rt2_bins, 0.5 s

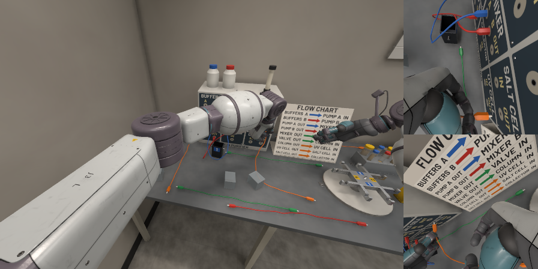R 697 -526 1043, 10 95 -30, 50 -31 -81, 7, tips 24 39 133, 26 78 135, 8 54 92. L 829 -391 958, 29 -73 -62, -5 -66 75, 0, tips 25 -50 134, 27 -67 136, 9 -56 78. Base. Camera 222 -6 1414, 81 -6 -58, -7 -100 0

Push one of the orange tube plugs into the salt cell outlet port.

0 128 128 128 128 128 128 240 128 128 128 128 128 128 128 128 128 128 128 128 128 128 128 255 128 128 128 128 128 128 128 128 128 128 128 128
